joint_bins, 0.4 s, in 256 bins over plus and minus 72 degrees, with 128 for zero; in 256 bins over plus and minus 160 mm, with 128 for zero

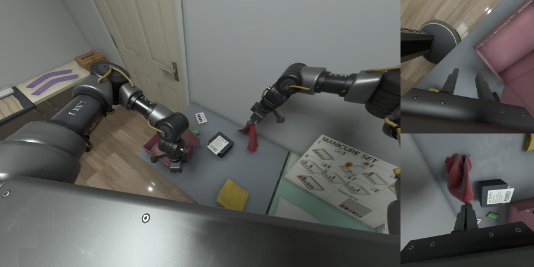R joints 93 27 -112 86 -58 3 89, 599 -195 233, 11 17 -98, -87 49 -1, 2. L joints 83 16 -118 127 -69 -23 117, 334 140 159, 0 -1 -100, 99 14 0, 40. Torso joints 900. Base. Head 8 56. Camera 120 10 784, 55 8 -83, 14 -99 0

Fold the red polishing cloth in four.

143 114 127 136 118 142 104 0 128 128 128 128 128 128 128 92 128 128 128 128 128 128
